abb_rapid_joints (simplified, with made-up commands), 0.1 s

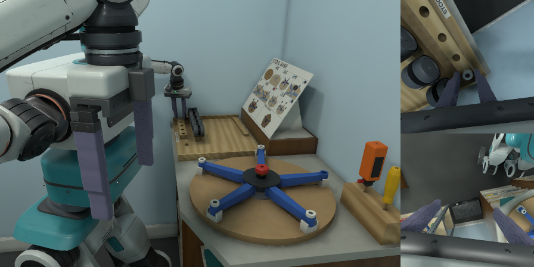R joints 149 70 -108 116 -54 115 -129, 300 -330 1122, 0 0 -100, 0 100 0, 128. L joints 91 133 -101 92 80 -72 49, 63 742 828, 1 20 -98, -100 3 0, 35. Torso joints 317. Base. Camera 481 -667 1350, -20 90 -39, 98 22 0
T_ROB_R: MoveAbsJ [148.8,70.3,-107.5,115.9,-54.4,115.1,-129.2], v10, fine, tool0;
T_ROB_R: g_MoveTo 128.0;
T_ROB_L: MoveAbsJ [91.0,133.2,-100.9,91.8,80.0,-72.0,49.0], v10, fine, tool0;
T_ROB_L: g_MoveTo 34.7;
Set_torso [317.1];
Set_base [0.0,0.0,0.0];

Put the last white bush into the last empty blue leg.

T_ROB_L: g_MoveTo 0.0;
Set_base [-0.1,-0.1,0.0];
